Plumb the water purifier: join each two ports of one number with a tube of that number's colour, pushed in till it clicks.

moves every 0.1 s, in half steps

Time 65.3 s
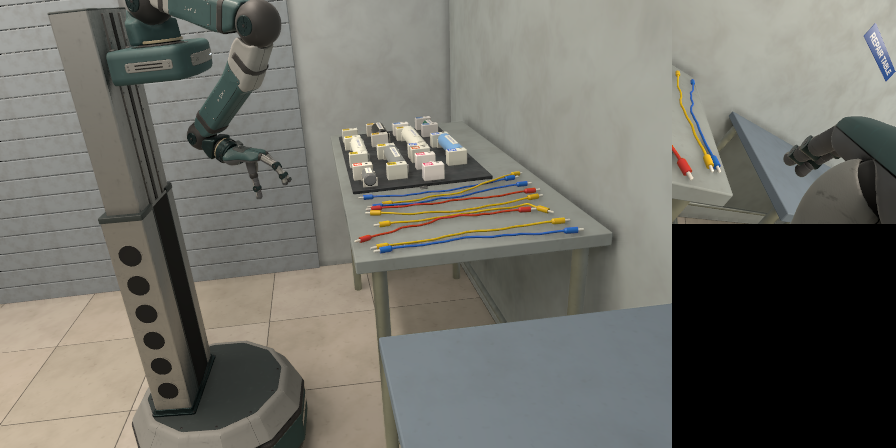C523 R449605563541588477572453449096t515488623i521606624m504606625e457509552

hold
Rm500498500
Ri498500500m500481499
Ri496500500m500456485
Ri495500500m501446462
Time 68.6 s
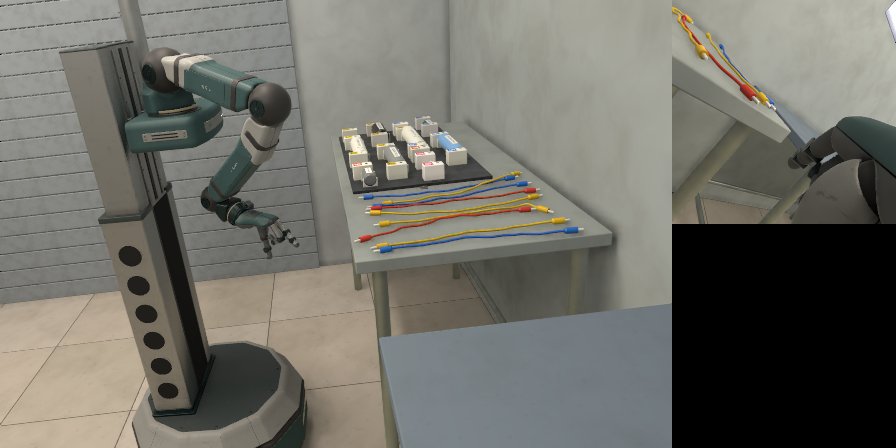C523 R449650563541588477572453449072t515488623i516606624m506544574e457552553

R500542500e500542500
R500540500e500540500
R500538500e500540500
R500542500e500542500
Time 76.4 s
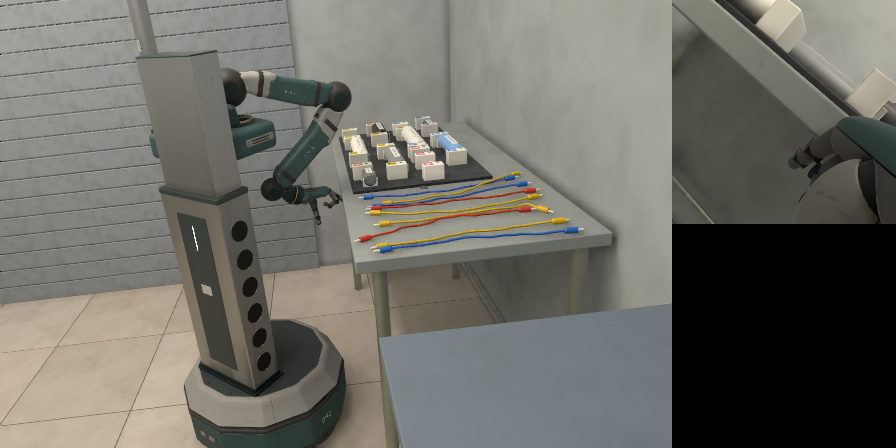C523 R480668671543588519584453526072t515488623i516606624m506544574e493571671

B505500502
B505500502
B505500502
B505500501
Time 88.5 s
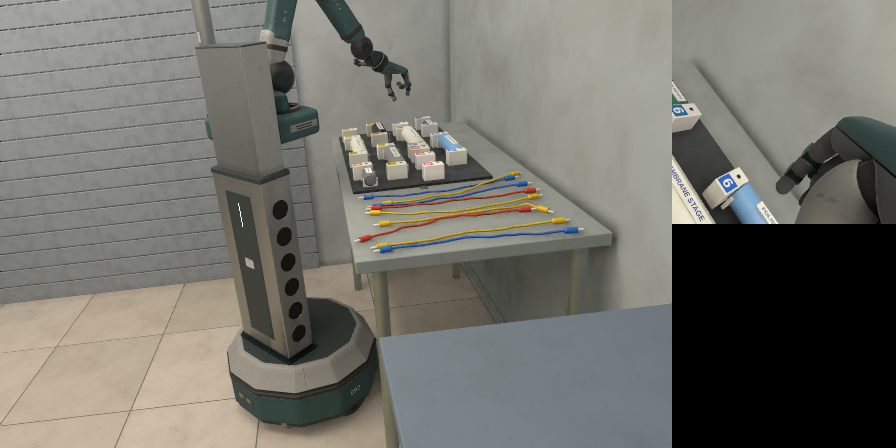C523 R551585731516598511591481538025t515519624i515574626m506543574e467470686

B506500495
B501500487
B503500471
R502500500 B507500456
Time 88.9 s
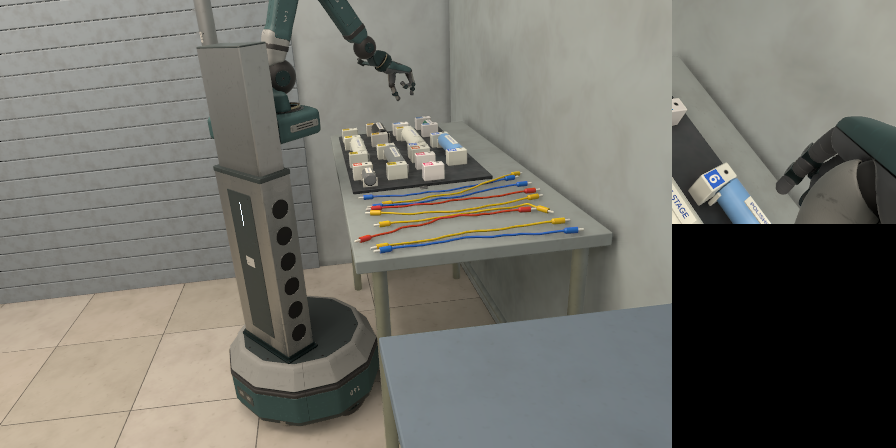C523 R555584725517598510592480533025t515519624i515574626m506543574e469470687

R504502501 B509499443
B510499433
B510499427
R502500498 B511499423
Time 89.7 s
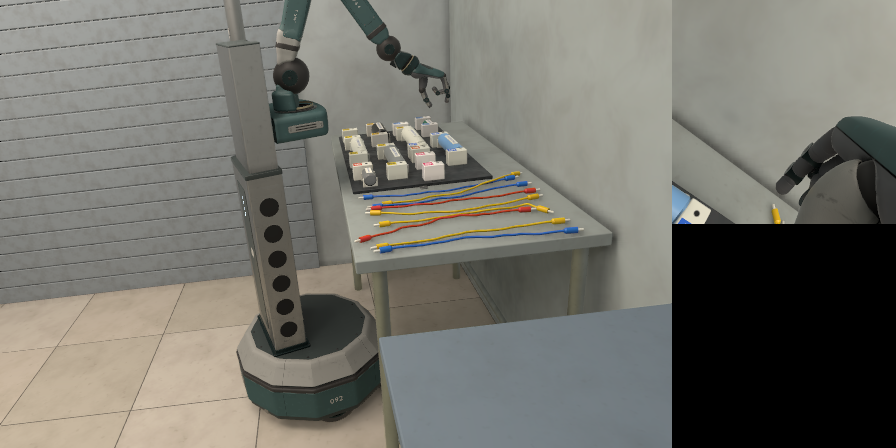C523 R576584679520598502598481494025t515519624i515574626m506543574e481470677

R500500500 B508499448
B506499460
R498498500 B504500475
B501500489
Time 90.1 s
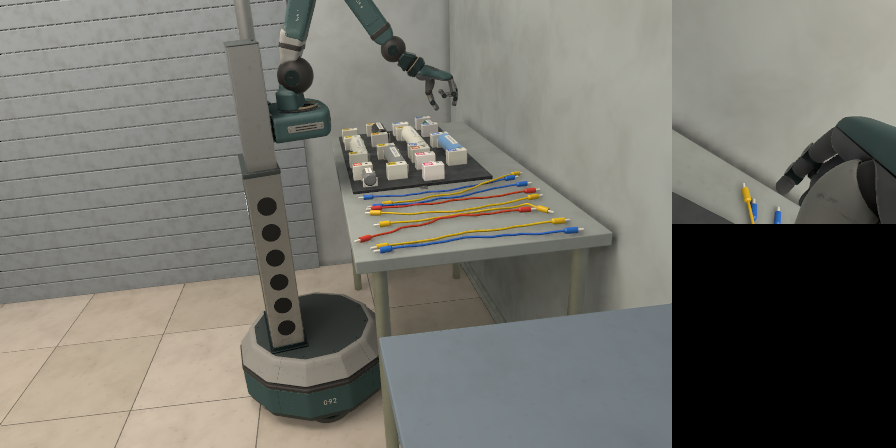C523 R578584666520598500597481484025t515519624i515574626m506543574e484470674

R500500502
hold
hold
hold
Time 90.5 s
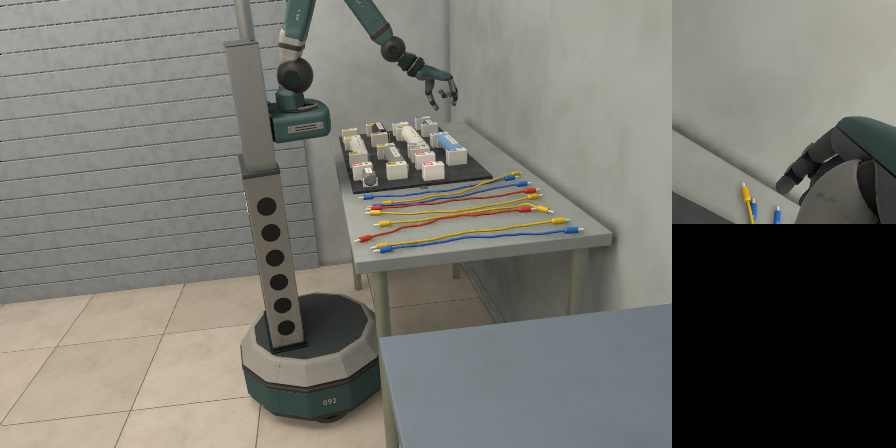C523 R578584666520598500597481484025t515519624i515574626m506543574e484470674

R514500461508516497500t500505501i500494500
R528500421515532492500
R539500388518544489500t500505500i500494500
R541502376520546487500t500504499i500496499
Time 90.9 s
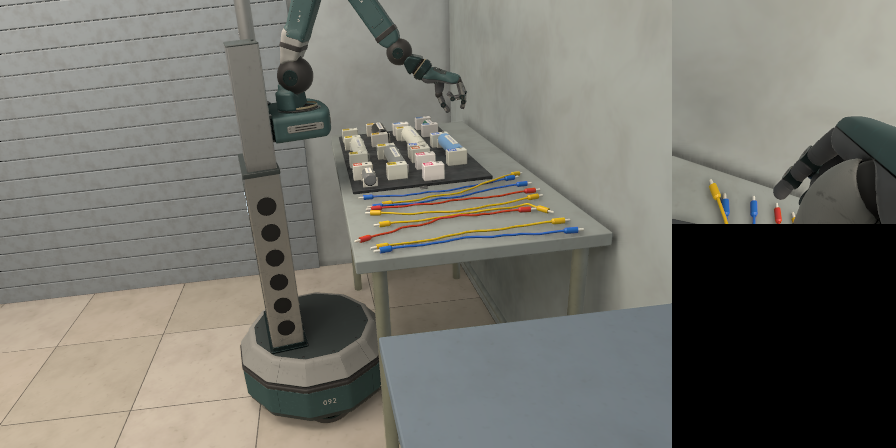C523 R584584651526596506589479461016t515524625i516568626m506543574e489471670

R541502368522548484500t501512497i501489497m500500498
R541502366521546482500t500504499i500496499m500500499
R543502363521544482500t501507498i501492498m500500498
R541502366519542481500t499496501i499505501m500500501
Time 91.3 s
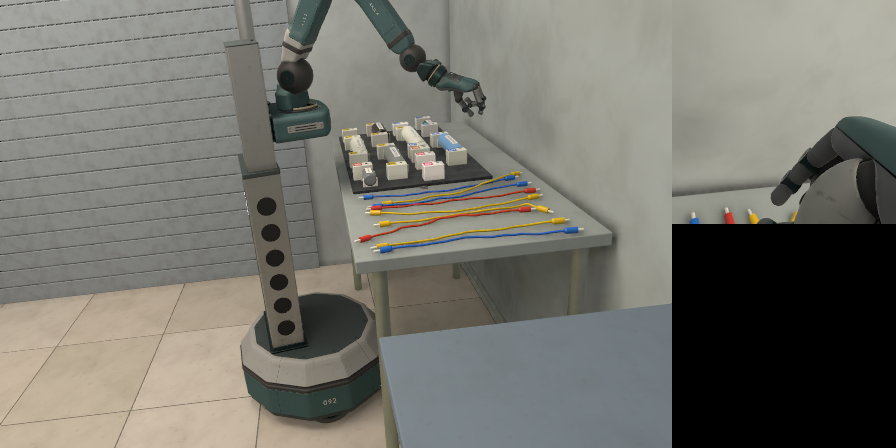C523 R594584625539591510570478432004t516532623i516560624m506543573e498476661

R541502366519540481500
R539502366519538479500i499506502
R541502366519538479500
R539506366519536477500
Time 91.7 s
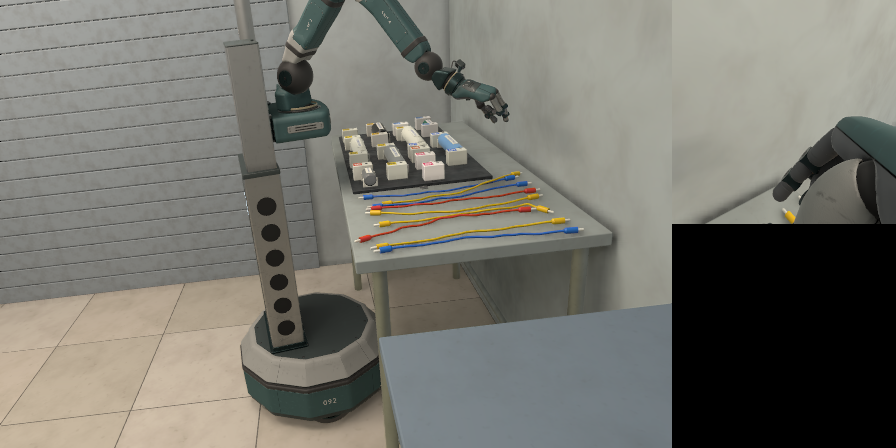C523 R603585599554583510546481413012t515528624i515567626m506543574e506483651

R540514370517534477500
R536524375517530477500
R536536383515528479500
R531548392515524479500
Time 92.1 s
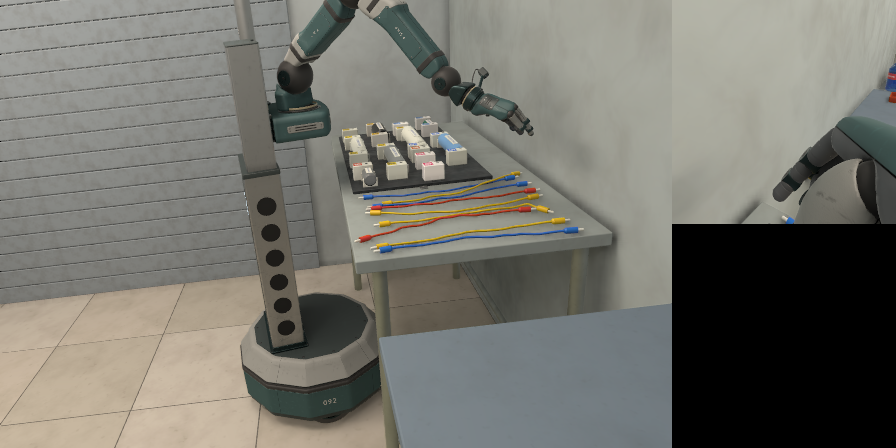C523 R612590575567573507525487404013t515527624i515567626m506543574e514496639

R529562404513522482500
R524572413511518482500
R521580428508516485500
R516584437506512487500
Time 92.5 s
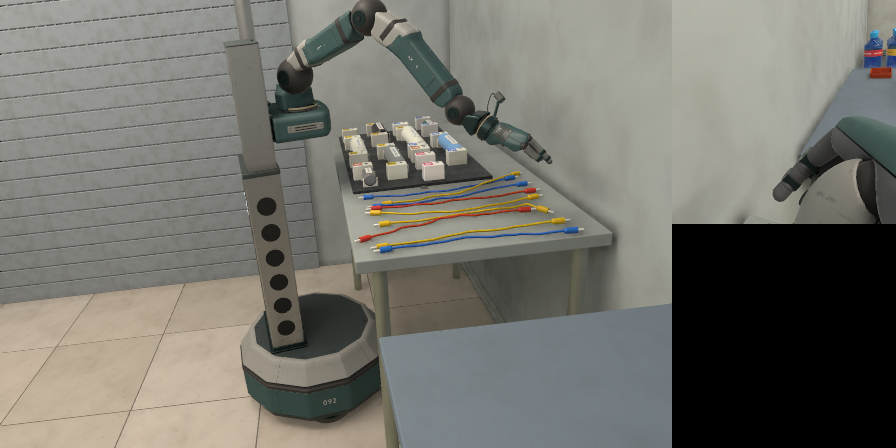C523 R618604559576565504512492401013t515527624i515567626m506543574e521514628

R514586447506510489500
R512588451507510491500
R513588453505510491500
R513586455505508491500
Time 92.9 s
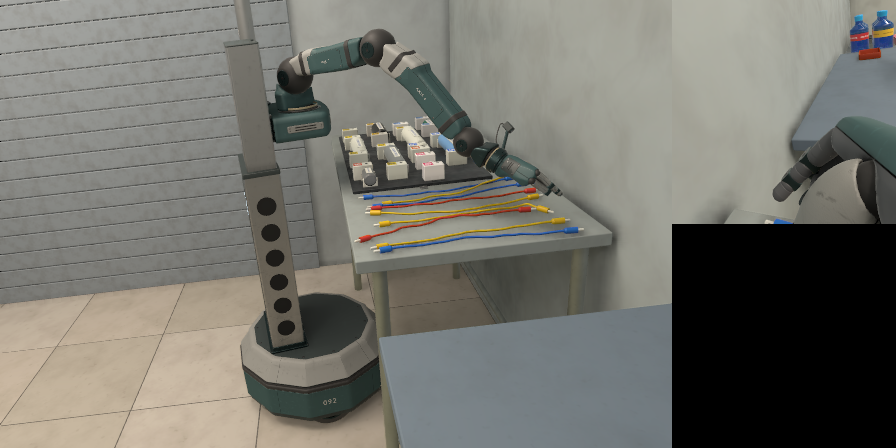C523 R621622550580560502505496400013t515527624i515567626m506543574e525533622

R512582460505508491500
R508570464505508491500
R504544477
hold
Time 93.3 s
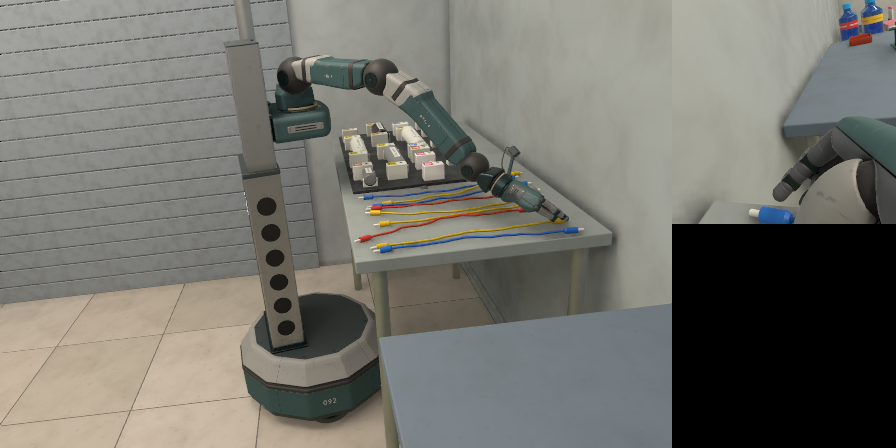C523 R623633544583556500501499400013t515527624i515567626m506543574e526552619

hold
hold
hold
hold
R510508486
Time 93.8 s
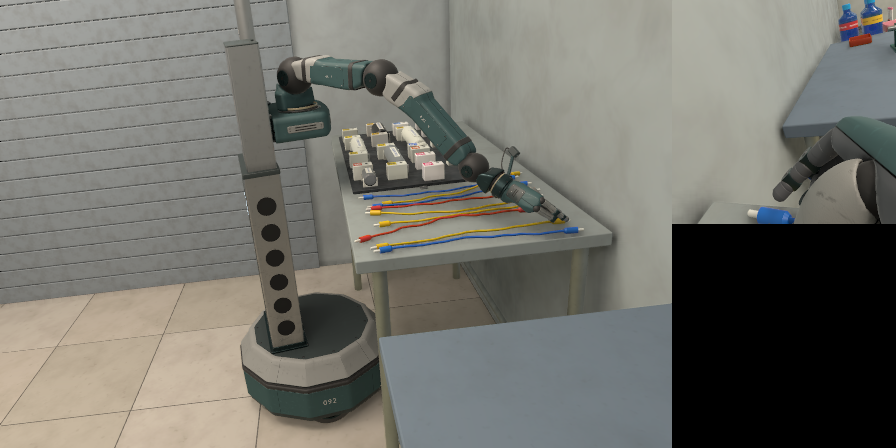C523 R623633543583556500501498400013t515527624i515567626m506543574e526553619

R520518472502500502500
R518528475
R508528485500500502500
R501524496500500500500
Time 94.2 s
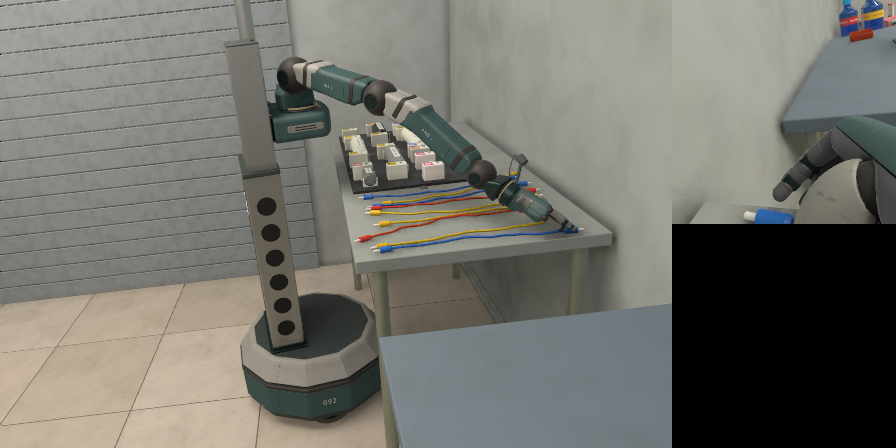C523 R626639539582557500501499400013t515527624i515567626m506543574e525566620

R500520500
R500514502
hold
hold
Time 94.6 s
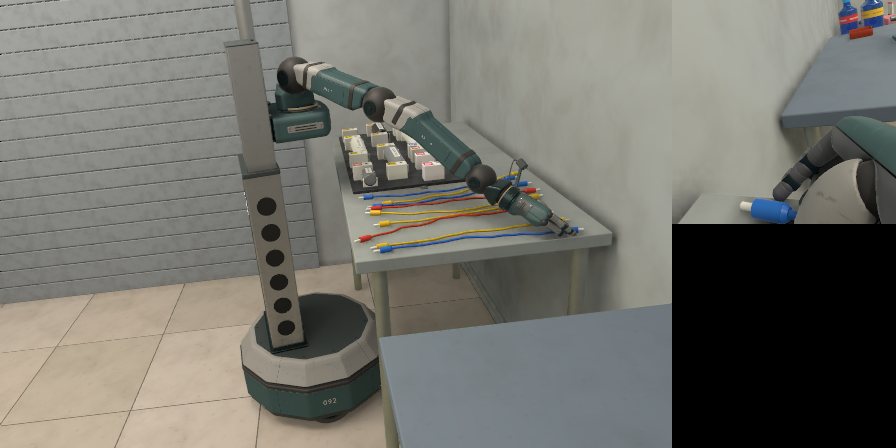C523 R626641540582557500500499400013t515527624i515567626m506543574e524571620

Rt500504501i500494500
hold
Rt500505500i500493500
Rt500506500i500493500
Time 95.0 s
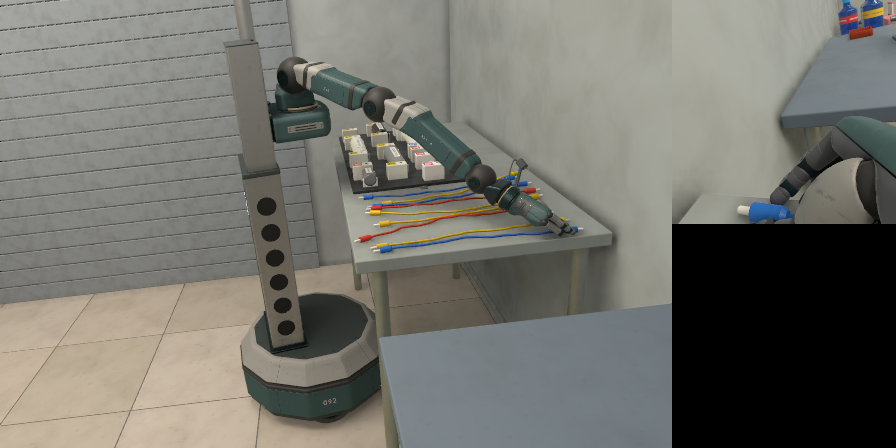C523 R626641540582557500500499400005t515532625i515560626m506543574e524571620

Rt500506500i501493500
Rt500502499i500496499
Rt500506498i501493497m500500499
Rt501510496i502490495m500500497
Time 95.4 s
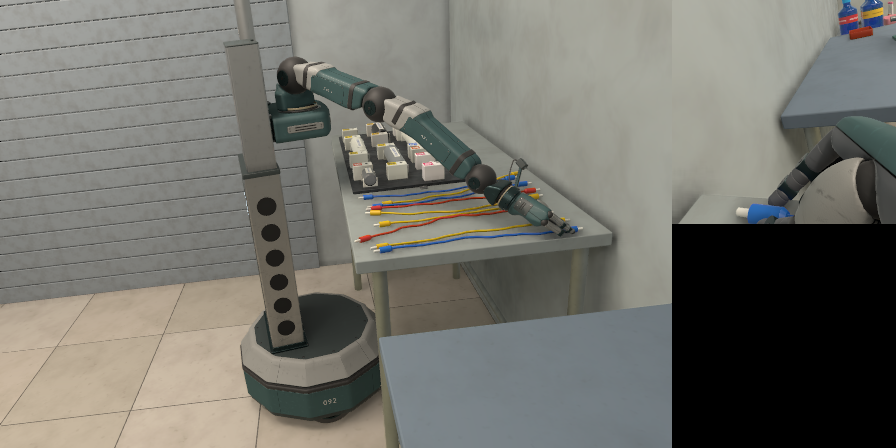C523 R626641539582557500500499400003t515533625i516558626m506544573e524571620

Ri502490496
Rt501512497i502489497m500500497
Rm500500497
Rt501511497m500500497
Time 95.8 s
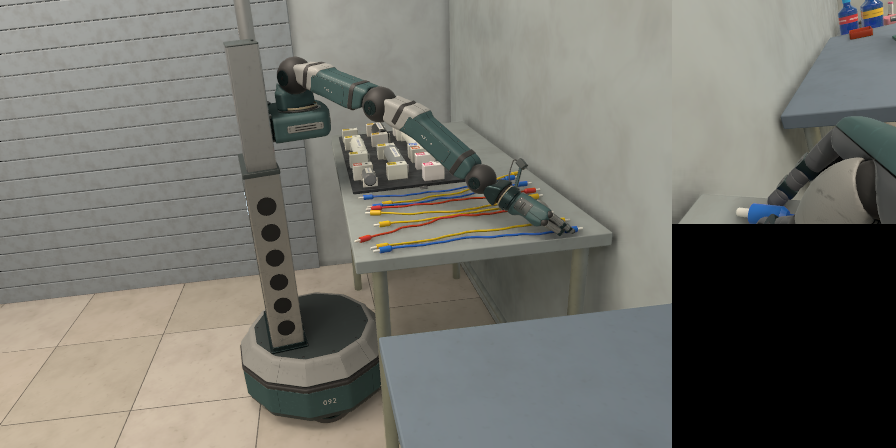C523 R626641540582557500500499400002t515534625i516558626m506544569e524571620

Rm500500497
R500502500
Rm500500497
hold
Rm500500497
hold
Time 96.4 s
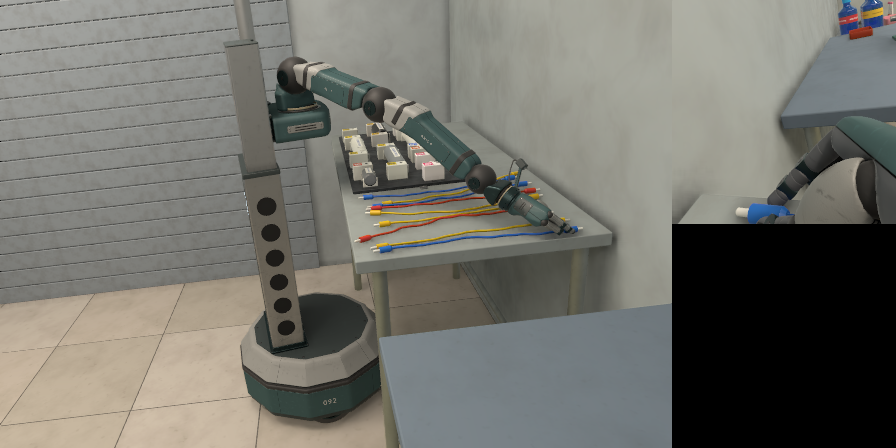C523 R626641539582557500500499400002t515534625i516558626m506544564e524571620

Rm500501498
R500498500t502514496i502486495
R501480504t502520493i503481492
R500458512498498502500i503480492
R499446547496492503500t502521492i503479491
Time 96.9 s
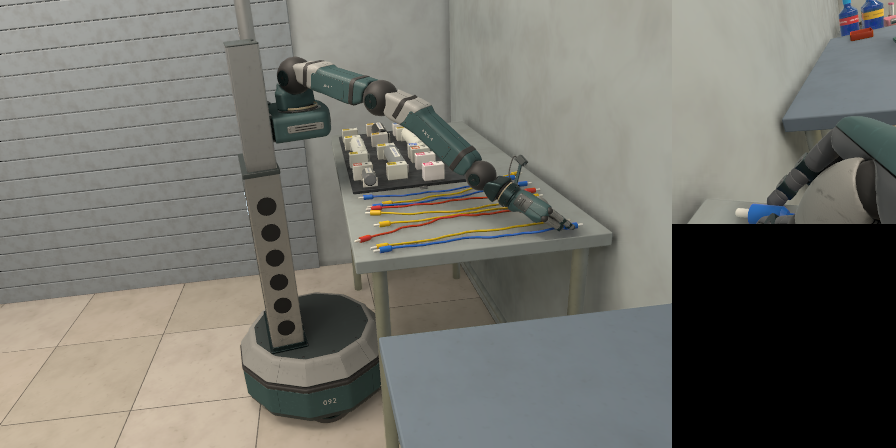C523 R626637540582557500501499400002t515534624i517557626m506545563e525564620

R498452585495488505500t503521492
R498456614495484507500
R498458626493482509500
R499458632493480509500t507519493
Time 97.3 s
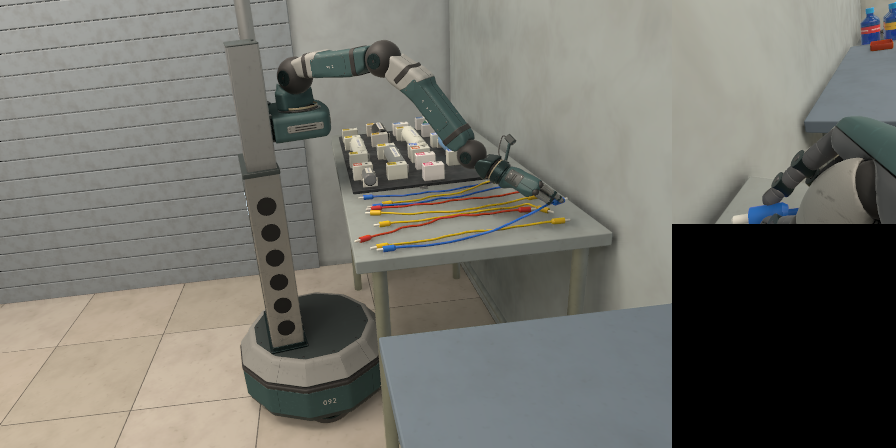C523 R625628561579561506511495401000t512536624i521556626m506545563e529538624

R501458632493478507500
R501458634493478507500
R501458634491476508500
R501460634491476508500t508519493i499480491
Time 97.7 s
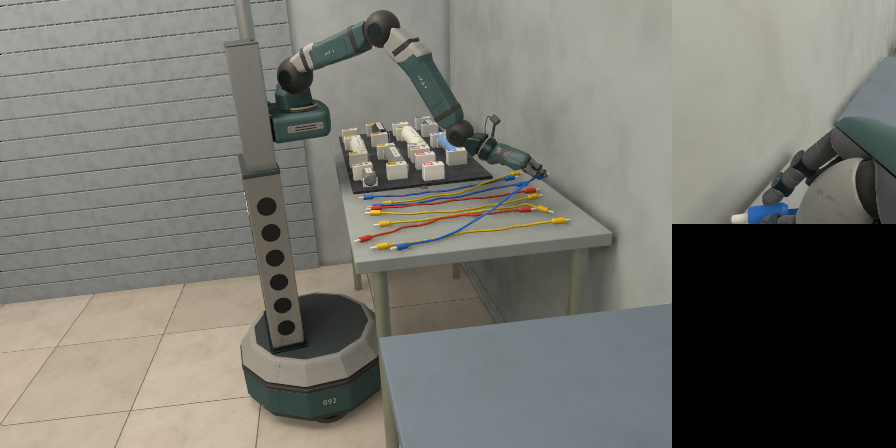C523 R624620587575565513526490404000t513536624i521556626m506545563e530521634

R501460634491476508500
R502460635491474508500
R502462637489472508500t500516494i503485493
R504464637487470508500
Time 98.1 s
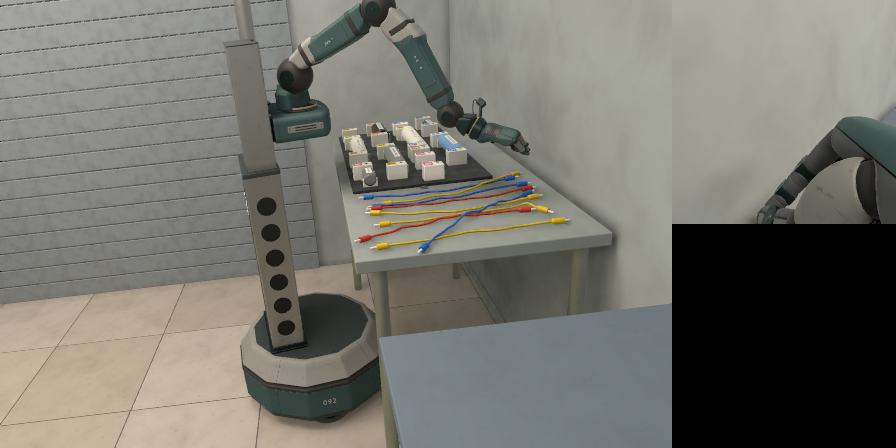C523 R623612613568570521543485411000t518540623i517550623m506545563e529508646

R502468637485468508500t497499502i499503502m500499508
R502470637481466509500t498500502i499501502m500499511
R502472639479464509500t499502501i500500501
R502474639477462510500t500504499i501496499
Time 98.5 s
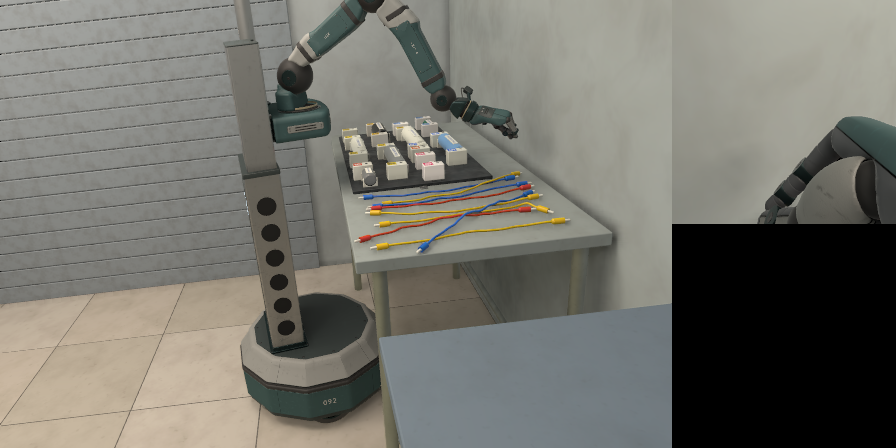C523 R622606640558577526563478425000t515539625i516553626m506544573e527499658

R501480630477464510500t501513495i502487495m500500499
R501488581487476506500t500506499i500497499m500500497
Rt500505499i500501500m500500497
R503500506500498500500t500504499i500502501m500500499
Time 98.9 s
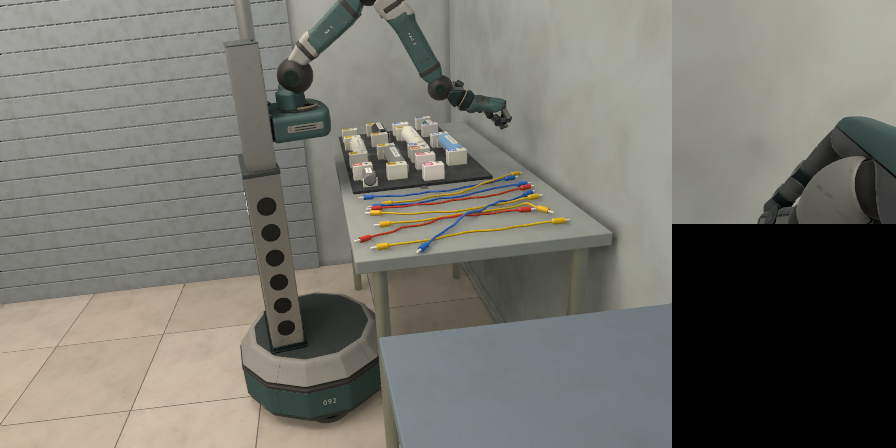C523 R622603656550582526575474440000t515539625i517550625m506544571e525495665

Rm500500502
hold
R500500500t500504499
R500500498t500497500i499504501m500500501
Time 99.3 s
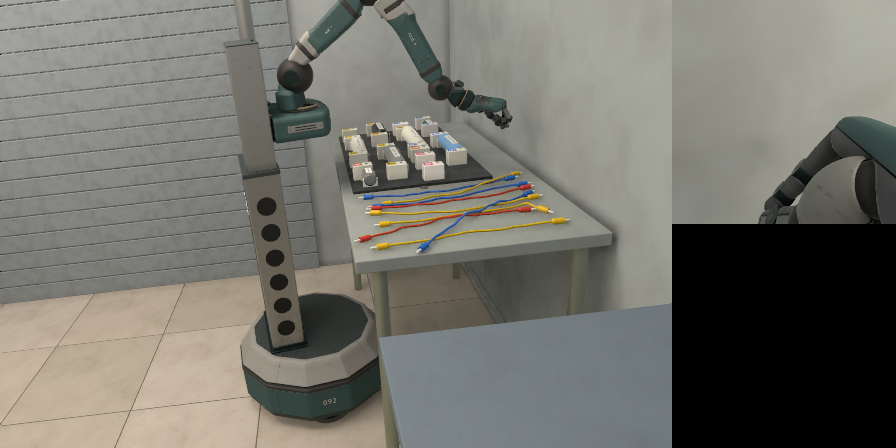C523 R622603657550582527575473440000t515540625i517552626m506544573e525495666

Rt500489500i498513501m500500501
Rt500486499i498514500
Ri499514500
Rt500494500
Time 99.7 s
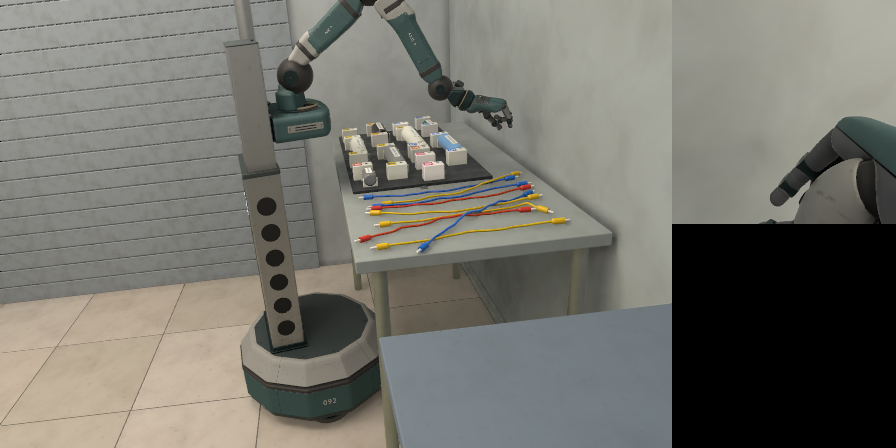C523 R622603657550582526575473440011t515528624i515565627m506544574e525495666

Ri500503498
hold
Ri500499499
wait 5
R498494498500500500500
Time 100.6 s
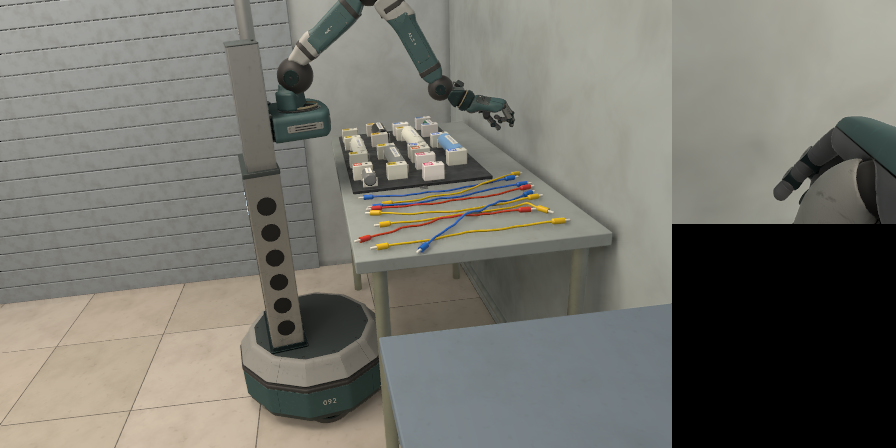C523 R622603657550582526575473440015t515526625i515568625m507544574e525495666

R495480497
R491460495
R491434497
R493418497500500500500
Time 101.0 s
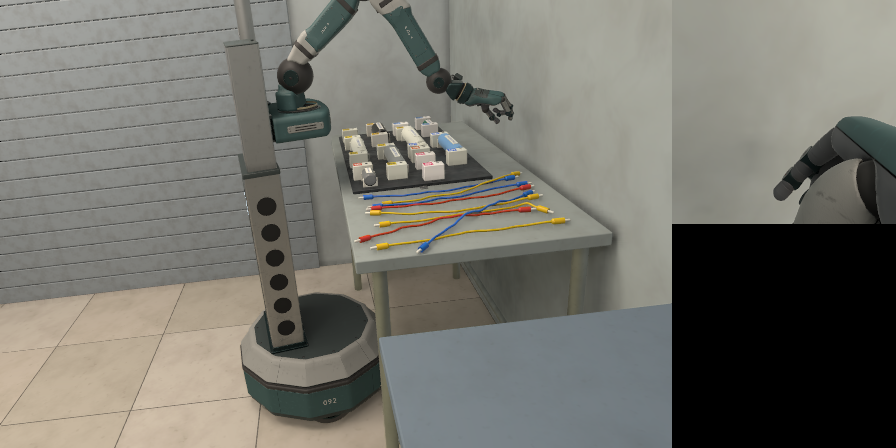C523 R621596656550582526575473440015t515526625i515568625m507544574e520490666

R498422498
R498444498
R500472500
R500492500
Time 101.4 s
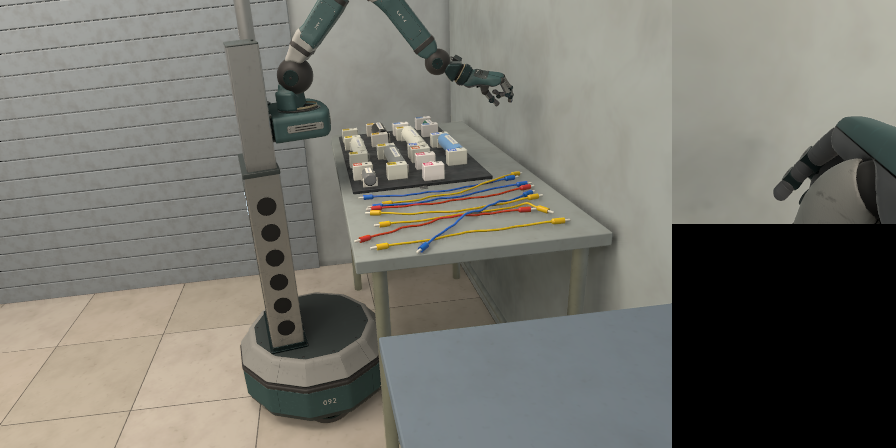C523 R620584656550582526575473440015t515526625i515568625m507544574e513484667

hold
hold
R496500490512510498500
R493502479525520494500
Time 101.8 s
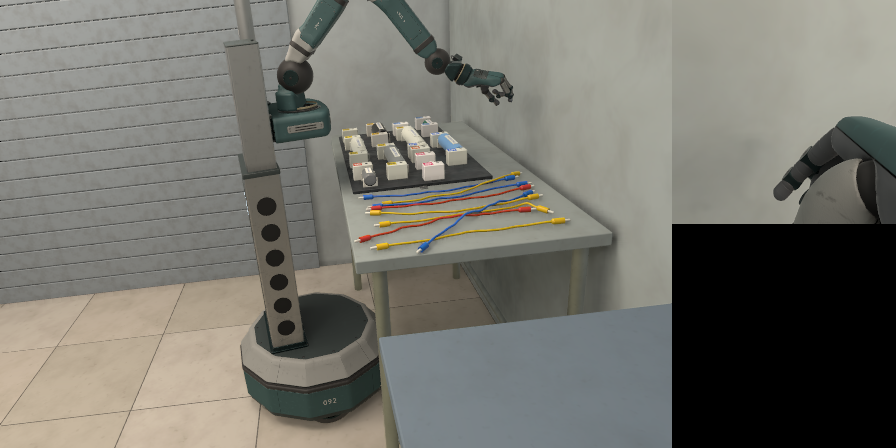C523 R620583655552581528572476435015t515526625i515568625m507544574e513484667

R489506469537528490500
R486516466543532489500
R486548464543532489500
R489582467537528490500
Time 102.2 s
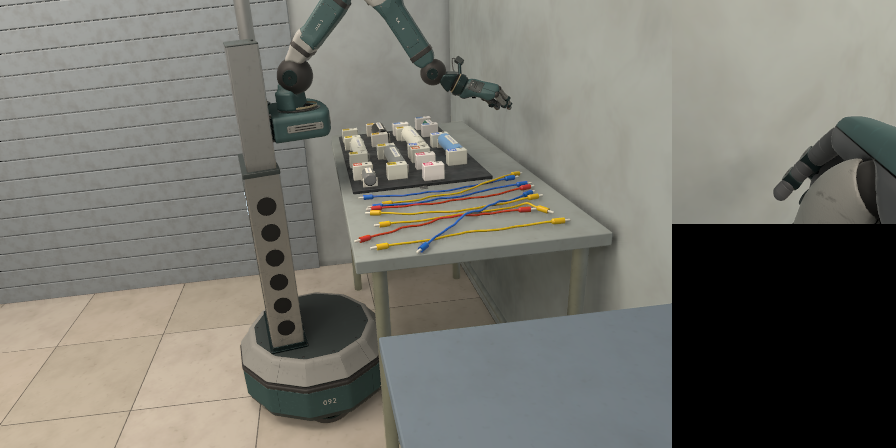C523 R617589648565567537555493417015t515526625i515568625m507544574e515486664

R492602475527520494500
R495606483517514495500
R496602490512508496500
R497600492508506497500
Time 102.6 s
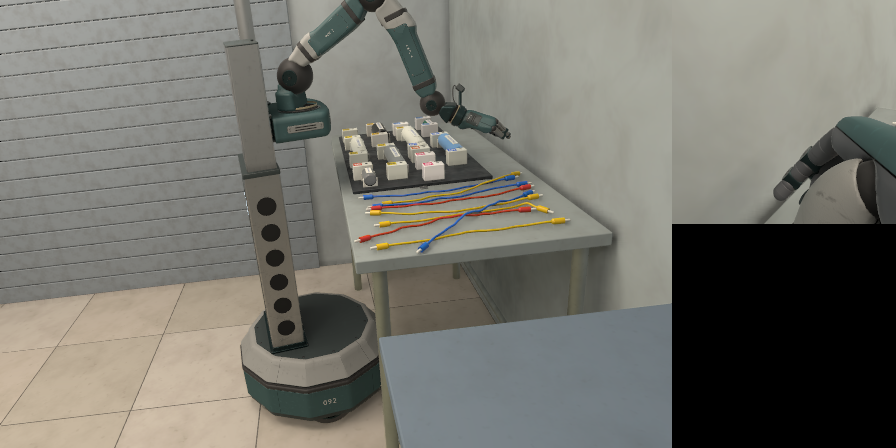C523 R617610646571559539547502412015t515526625i515568625m507544574e527499660

R497596494506504499500
R497594494504504499500
R497588494504504497500
R497578494504504497500
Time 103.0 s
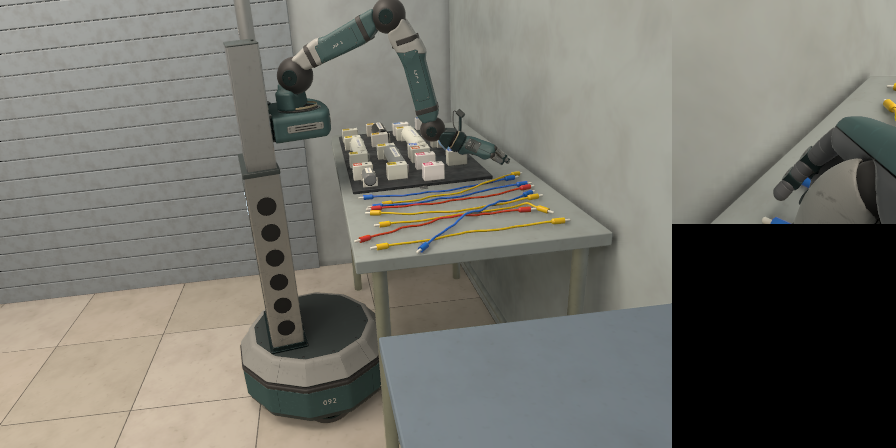C523 R617629645572557539545504411015t515526625i515568625m507544574e537515657

R497548496
hold
R500500498
hold
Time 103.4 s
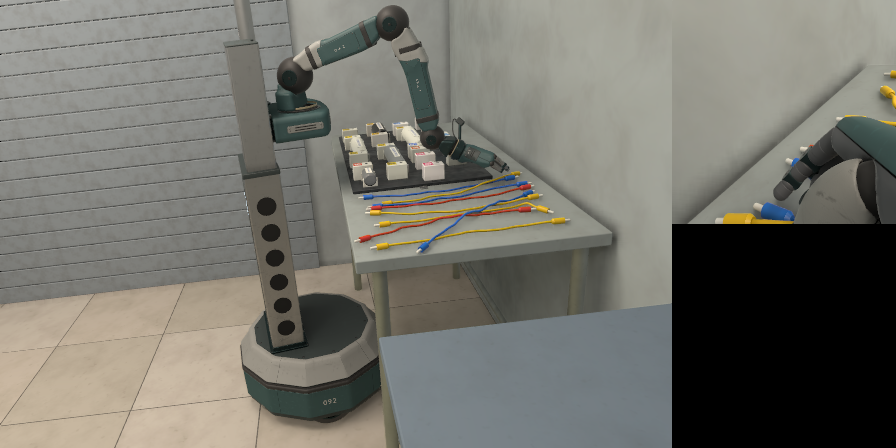C523 R616633644573557539544505410015t515526625i515568625m507544574e539520656

R502502498
R513508490498500502500
R523516482497500505500
R524524484497500505500
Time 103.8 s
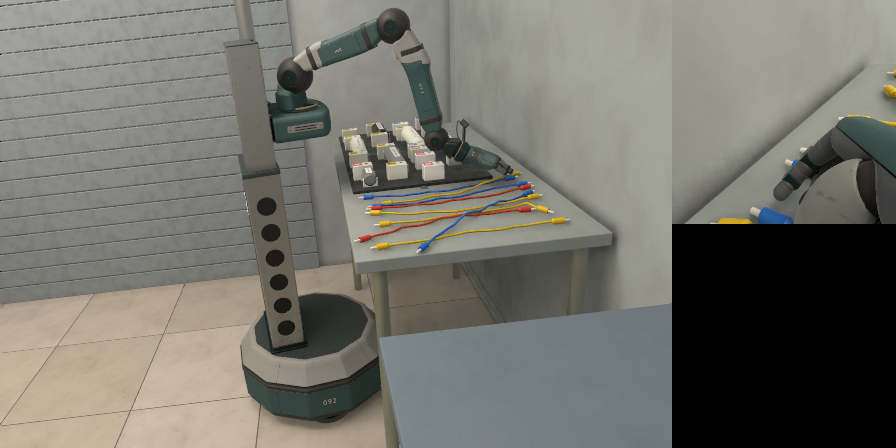C523 R620635642572559538544504410015t515526625i515568625m507544574e540522655

R515526490
R505526495
R500522500
R497514509500498500500
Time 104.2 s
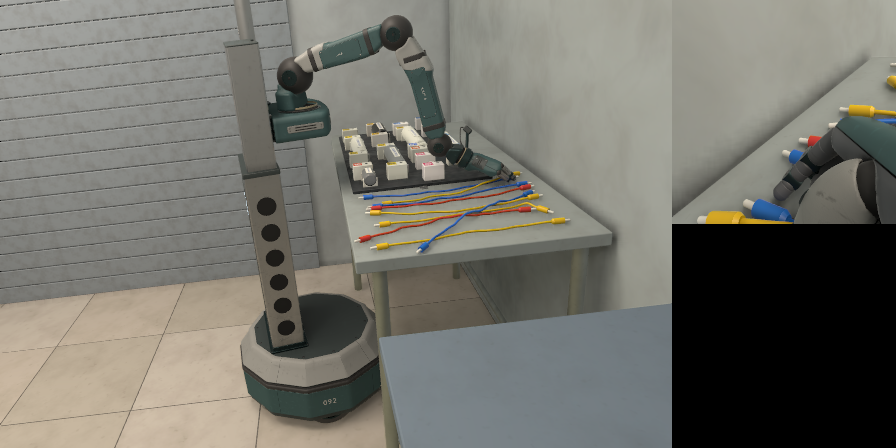C523 R621641642571559538544504410015t515526625i515568625m507544574e541527654

R496504513t501504500i500497500
R498500511t500505499
Rt501509498i501493498m500500497
R500502502t501511497i501490497
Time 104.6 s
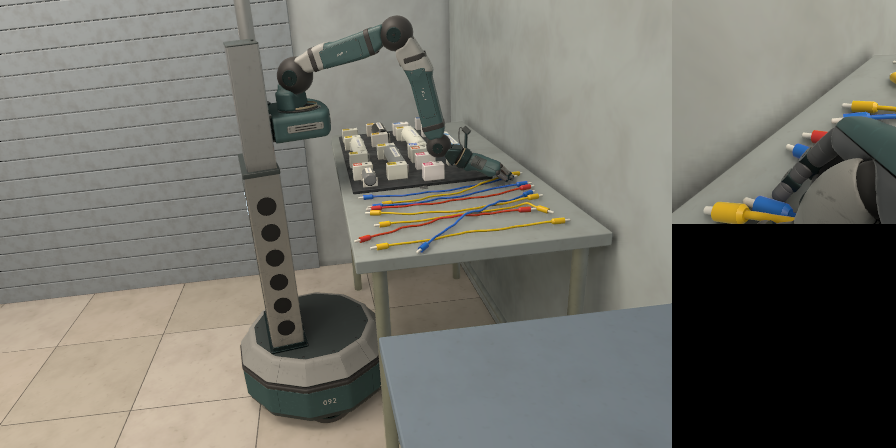C523 R620641643571559539545504411007t515531624i516564625m507544572e541528655

R500502500t501506499i501494499m500500497
R500502500t500506499i501493499m500500497
Rt500506498i501493498m500500497
Rt500507498i501492498m500500497
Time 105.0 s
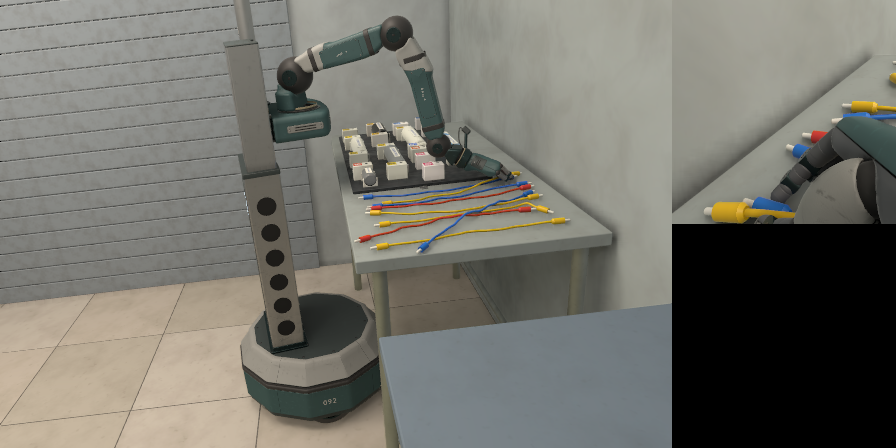C523 R620641643571559539545504411004t517534623i516562625m507544568e541528655

Rt499506499i500493498m500500497
Rt498502500i500496499m500500497
Rt498502500
Rt499504499i501494499
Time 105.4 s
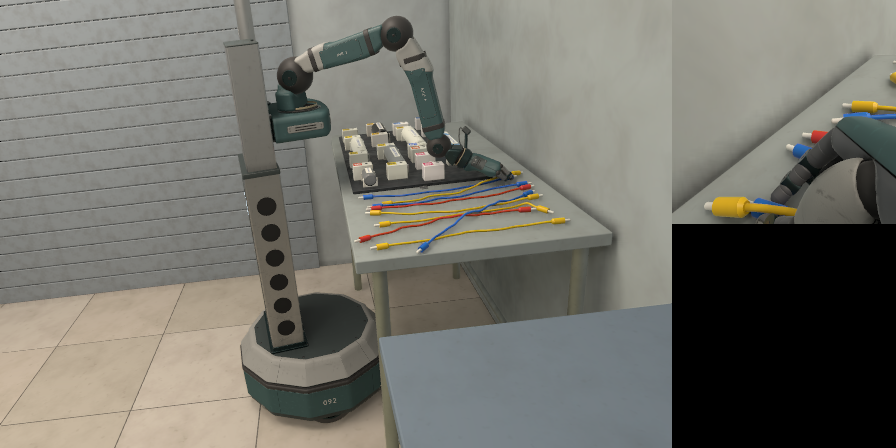C523 R620641643571559539545504411003t516535623i516561624m507544565e541528655

Rt500505498i501493498
Rt500507498i501492498m500501499
Rm500501498
hold
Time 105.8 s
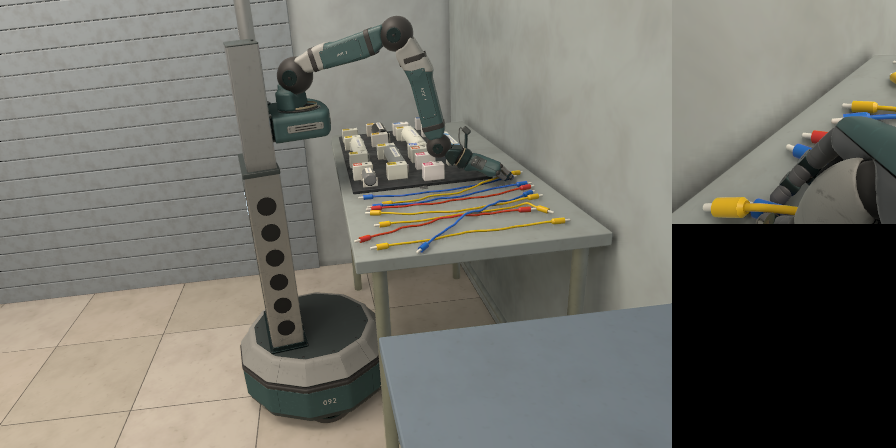C523 R620641643571559539545504411002t516536623i516560625m507545564e541528655

hold
hold
R499482504498498502500
R500458512498496502500t500512496i502487496
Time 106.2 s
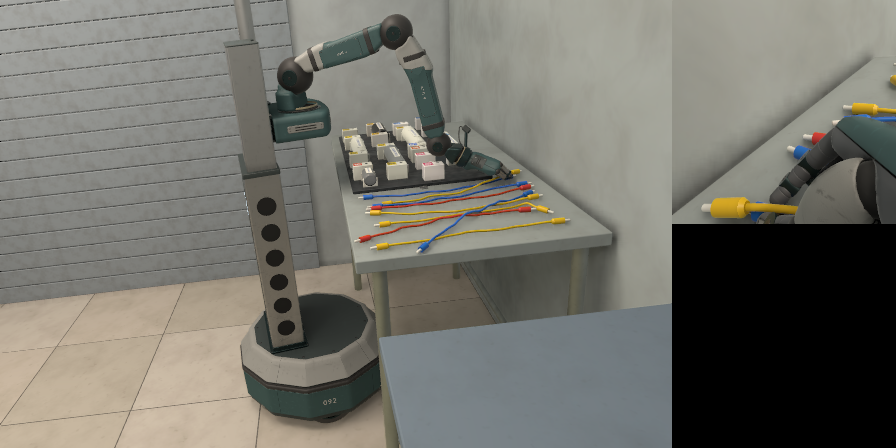C523 R620639644570560539546504411000t516537623i516559624m507545563e541527655

R501440544494488503500t501514495i502486495
R503434581488480504500t501514495i502486495
R503434605485472505500t502515495i503485494
R502436615485470505500
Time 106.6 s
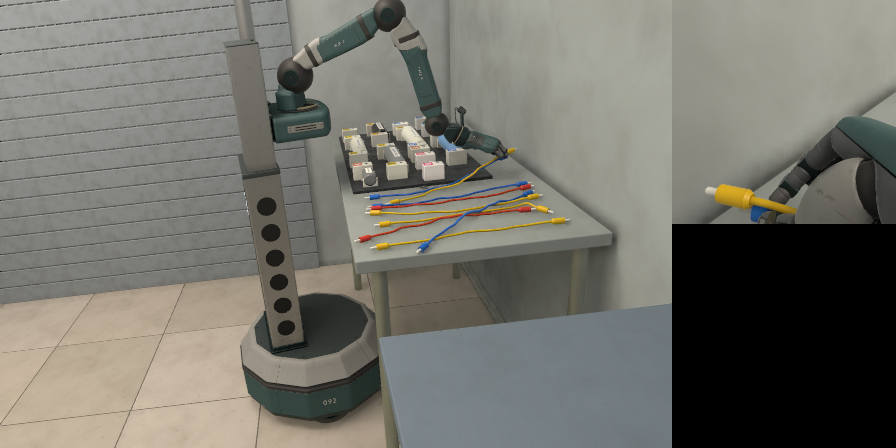C523 R620626660562565544558498419000t516538623i517558624m507545563e538514663

R503436621485468505500
R504438623483466505500t502515494
R504440625479464505500
R504444627476462504500
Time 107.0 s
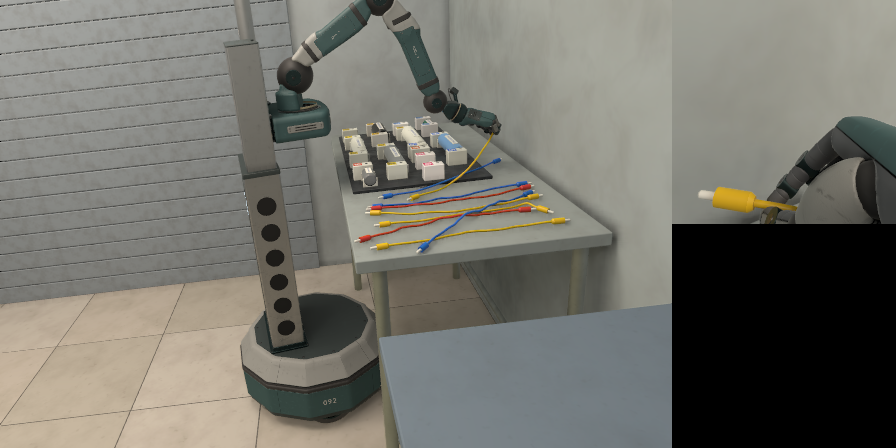C523 R620614684549573547576491436000t516541622i518554623m507545563e532503674

R505448629472460502500t501512496
R503452631470456503500
R503458629466454501500i501488495
R502464627466454501500i501487495
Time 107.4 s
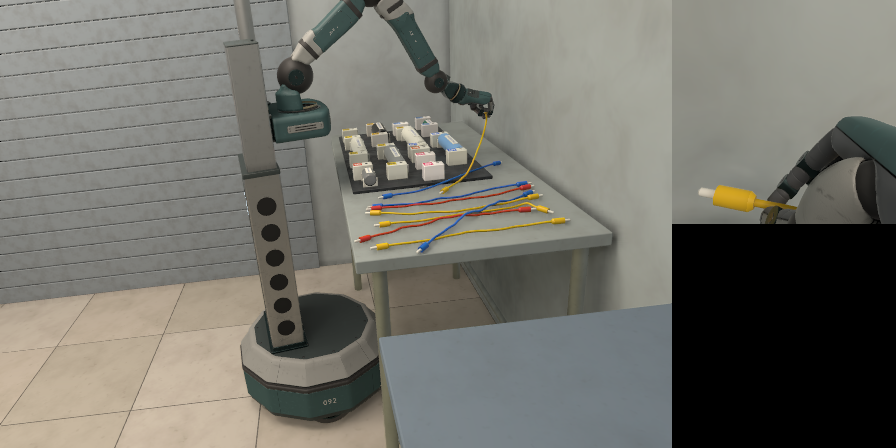C523 R620605709534584542592480465000t516541622i517555623m507545563e526496685

R502470623464454500500t501512495
R501474617463454498500
R500478611463454496500
R499480609465454494500
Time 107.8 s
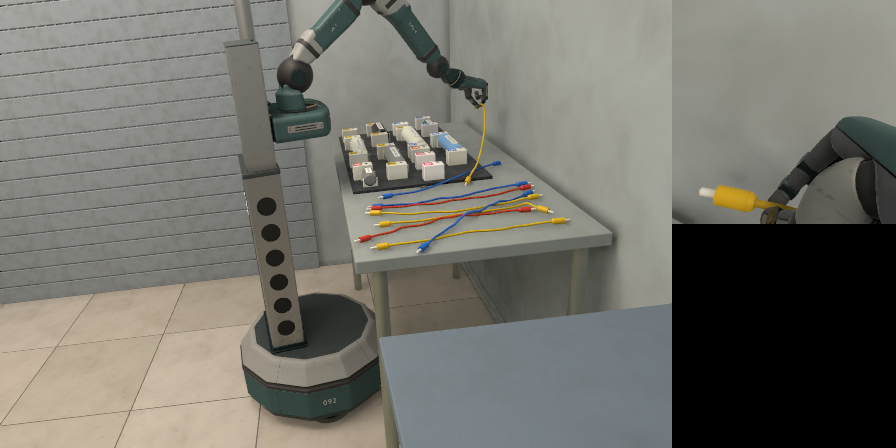C523 R620600732524593528597475503000t516541622i516555623m507545563e523495694

R499482608465454494500t501511496i502489496
R499484608465454494500t501509497i502490497m500500499
R497486608464454492500t501507497i501492497
R497486606466454491500t501506498i501494498
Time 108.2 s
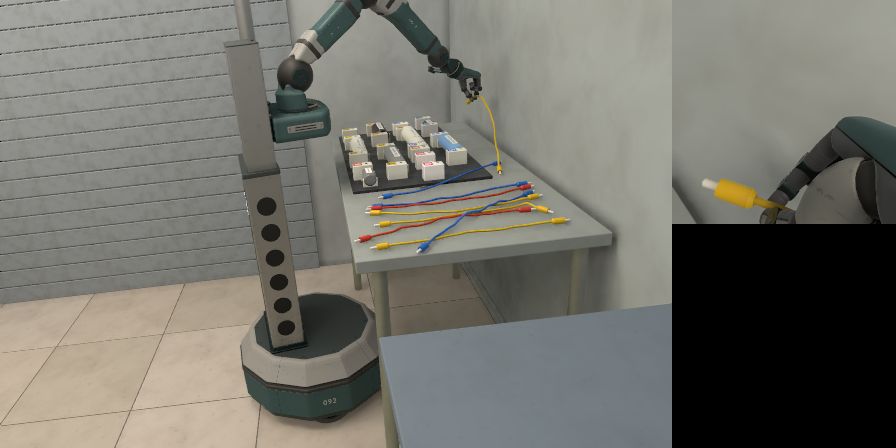C523 R620597752523597510588475540000t516541622i517554624m507545562e522497703

R495484606466454489500t500505499i500495499
R493486605466454489500
R486488604468454487500i501495498
R478492603468454487500i501495498
